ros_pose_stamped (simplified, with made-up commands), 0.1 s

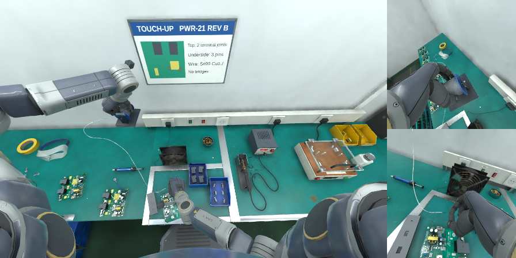R 327 119 71, 13 42 -90, 99 -1 14, 0, tips 17 41 108, 19 51 108, 7 45 64, -10 42 58, -22 41 52. L 570 285 428, 20 -8 -98, -14 -99 6, 41, tips 14 -17 124, 23 -74 126, 6 -74 125, -10 -43 56, -22 -42 51. Base. Head -2 54. Camera 108 -1 914, 58 -2 -81, -4 -100 0
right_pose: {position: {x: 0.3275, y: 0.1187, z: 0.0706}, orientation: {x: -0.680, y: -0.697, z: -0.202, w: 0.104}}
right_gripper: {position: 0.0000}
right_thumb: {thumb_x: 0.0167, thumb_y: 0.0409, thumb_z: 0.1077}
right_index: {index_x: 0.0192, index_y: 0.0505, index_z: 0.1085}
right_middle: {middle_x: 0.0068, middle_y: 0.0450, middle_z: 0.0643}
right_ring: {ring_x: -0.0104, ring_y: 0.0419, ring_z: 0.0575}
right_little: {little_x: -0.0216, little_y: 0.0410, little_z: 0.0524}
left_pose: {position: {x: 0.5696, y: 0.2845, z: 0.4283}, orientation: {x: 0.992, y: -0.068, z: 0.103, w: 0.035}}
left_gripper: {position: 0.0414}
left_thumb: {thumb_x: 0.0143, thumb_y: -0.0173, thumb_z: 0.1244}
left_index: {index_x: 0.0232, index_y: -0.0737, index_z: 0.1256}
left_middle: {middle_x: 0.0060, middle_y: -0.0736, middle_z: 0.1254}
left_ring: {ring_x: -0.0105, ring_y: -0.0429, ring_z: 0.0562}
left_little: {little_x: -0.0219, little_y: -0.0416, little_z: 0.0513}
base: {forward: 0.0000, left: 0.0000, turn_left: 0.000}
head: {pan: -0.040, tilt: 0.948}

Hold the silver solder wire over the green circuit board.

right_pose: {position: {x: 0.3269, y: 0.1185, z: 0.0707}, orientation: {x: -0.680, y: -0.697, z: -0.202, w: 0.104}}
right_thumb: {thumb_x: 0.0178, thumb_y: 0.0470, thumb_z: 0.1045}
right_index: {index_x: 0.0203, index_y: 0.0444, index_z: 0.1048}
right_middle: {middle_x: 0.0067, middle_y: 0.0445, middle_z: 0.0647}
right_ring: {ring_x: -0.0106, ring_y: 0.0420, ring_z: 0.0572}
right_little: {little_x: -0.0207, little_y: 0.0401, little_z: 0.0533}
left_pose: {position: {x: 0.5732, y: 0.2975, z: 0.4157}, orientation: {x: 0.993, y: -0.062, z: 0.099, w: 0.034}}
left_gripper: {position: 0.0267}
left_thumb: {thumb_x: 0.0197, thumb_y: -0.0594, thumb_z: 0.1093}
left_index: {index_x: 0.0207, index_y: -0.0509, index_z: 0.1193}
left_middle: {middle_x: 0.0053, middle_y: -0.0517, middle_z: 0.1169}
left_ring: {ring_x: -0.0107, ring_y: -0.0431, ring_z: 0.0560}
left_little: {little_x: -0.0211, little_y: -0.0407, little_z: 0.0519}
base: {forward: 0.0001, left: 0.0000, turn_left: 0.000}
